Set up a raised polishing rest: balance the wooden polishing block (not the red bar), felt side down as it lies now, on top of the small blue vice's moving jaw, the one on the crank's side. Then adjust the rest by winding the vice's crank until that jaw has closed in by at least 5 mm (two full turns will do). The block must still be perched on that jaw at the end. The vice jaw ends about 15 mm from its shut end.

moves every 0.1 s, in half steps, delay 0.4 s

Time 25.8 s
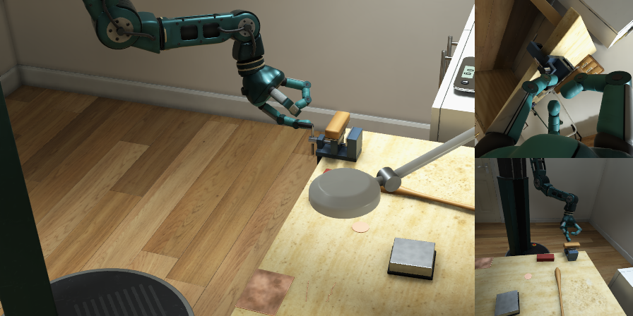C532 R522706616572557461559420491010t500499653i517510613m483510613e428646621

R521556549t500499501
R529526571
R530484572
R523450560t500499500
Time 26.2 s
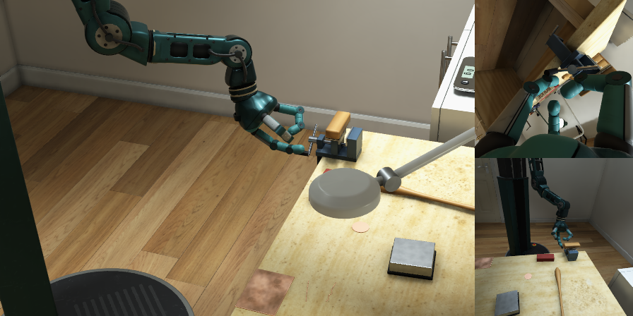C532 R519718610572557460558419491011t500502652i517510613m483510613e427647619

R509426526
R496420491500500500500
R482440454t500502499
R474468433
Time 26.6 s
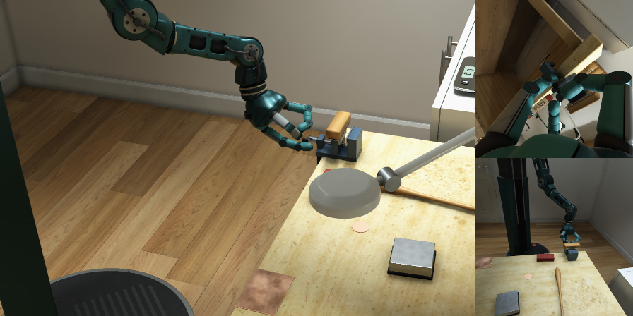C532 R525720623572556460558419491010t500499653i517510613m483510613e438642625

R474502433t500502499
R480524448
R487530468
R493526483
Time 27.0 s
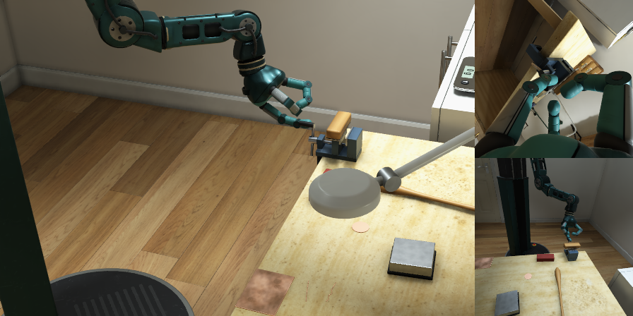C532 R523706619572557460559419491011t500499653i517510613m483510613e432645623

hold
R499506498
hold
Rt500499501
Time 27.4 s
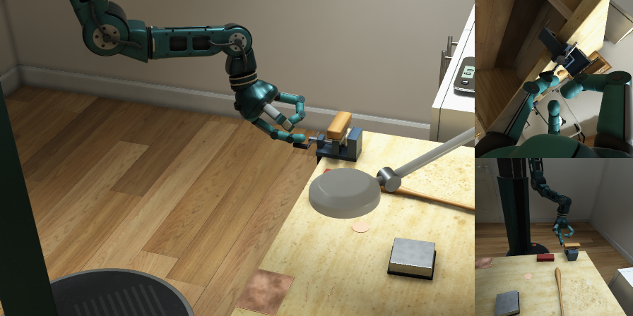C532 R519710610572556460558419491011t500501652i517510613m483510613e425647619

hold
R495496504t500498501
R487492509
R467492516t500499500
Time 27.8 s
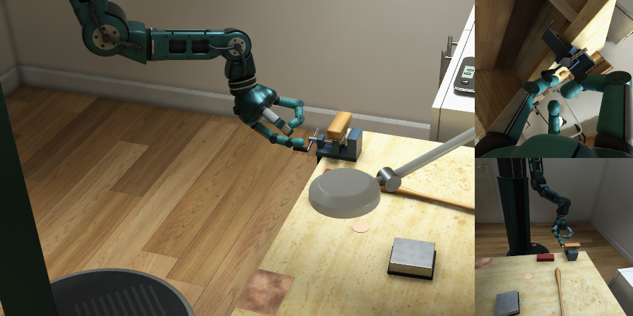C532 R519712609572556460558419491011t500501652i517510613m483510613e425647619

R452494522
R439498524t500501500
R435500527
R445500522
R462500515
